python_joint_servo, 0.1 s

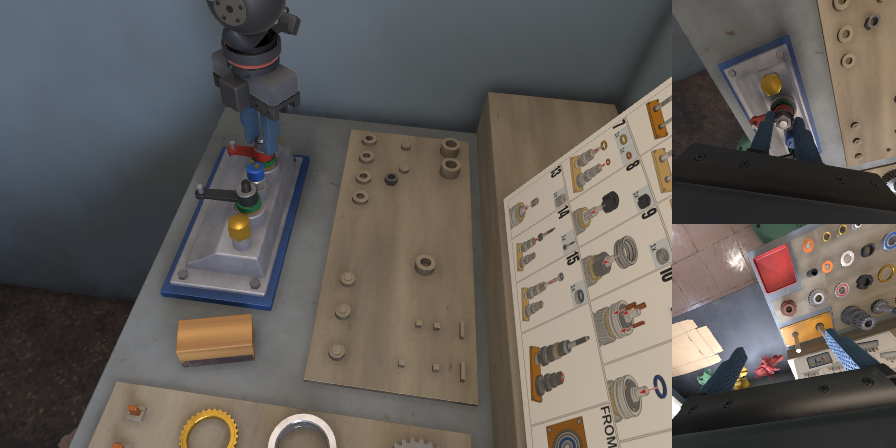R joints 108 43 -88 117 -72 96 -104, 633 -105 400, 0 0 -100, 0 100 0, 110. L joints 29 114 -57 112 101 -60 -113, 438 772 125, -1 0 -100, 90 -44 -1, 27. Torso joints 666. Base. Camera 673 251 601, -15 63 -76, 97 26 2
right.servo_j([1.892, 0.742, -1.537, 2.048, -1.248, 1.680, -1.813])
right.gripper.move(0.110)
left.servo_j([0.503, 1.984, -0.987, 1.960, 1.764, -1.039, -1.979])
left.gripper.move(0.027)
torso.move(0.666)
base.move(0.000, 0.000, 0.000)

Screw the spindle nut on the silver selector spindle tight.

left.servo_j([0.504, 1.987, -0.985, 1.961, 1.767, -1.041, -1.980])
